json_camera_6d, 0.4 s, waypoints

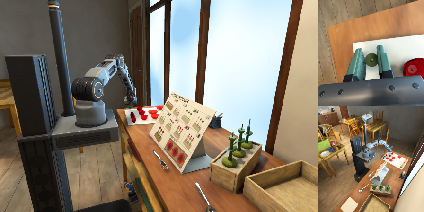R -248 -2 1576, -19 56 80, 96 -8 28, 24. Base. Camera 500, 0 -96 -28
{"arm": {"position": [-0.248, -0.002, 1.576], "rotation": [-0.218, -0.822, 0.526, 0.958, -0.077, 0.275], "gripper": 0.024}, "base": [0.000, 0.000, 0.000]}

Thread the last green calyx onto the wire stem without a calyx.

{"arm": {"position": [-0.196, -0.043, 1.512], "rotation": [-0.114, -0.829, 0.547, 0.988, -0.039, 0.146], "gripper": 0.000}, "base": [0.000, 0.000, 0.000]}
